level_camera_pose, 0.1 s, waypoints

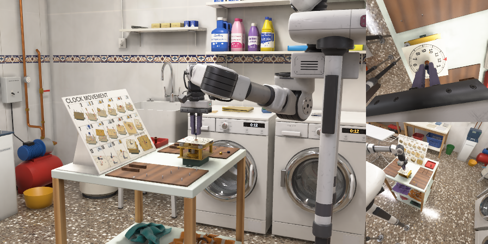R 49 285 1562, 0 100 0, -91 0 41, 11. Base. Camera 403, 0 16 99, 100 0 0
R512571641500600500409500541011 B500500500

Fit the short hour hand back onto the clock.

R512572641500600500408500540000
